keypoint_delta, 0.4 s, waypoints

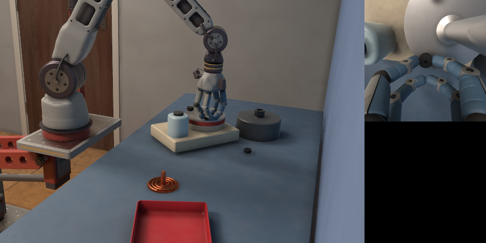R 109 443 1289, -1 100 0, 77 0 64, 18, tips 18 -16 146, 18 18 146, -18 8 143, -18 -6 143. Camera 551, 1 34 94, 100 -4 0

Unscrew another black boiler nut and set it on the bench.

R505498506520499503481499494t500523489i500468485m500478488r500522488
